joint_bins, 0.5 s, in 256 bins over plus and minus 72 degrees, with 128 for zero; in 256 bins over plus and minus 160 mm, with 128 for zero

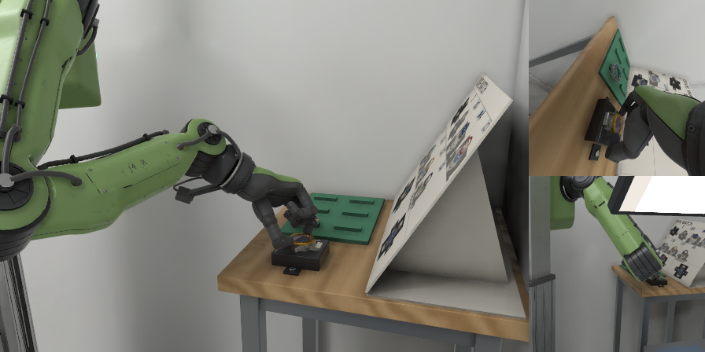R joints -29 47 137 -60 0, 380 -333 30, 31 -57 -76, 88 47 0, 22, tips 16 21 106, 17 72 107, 6 44 71, -10 40 63. Torso joints 715. Base. Camera 58 -939 331, 38 89 -27, 92 -40 -3

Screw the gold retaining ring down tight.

148 110 127 90 146 19 128 129 128 128 128 128 128 128 124 128 130 124 128 128 128 128
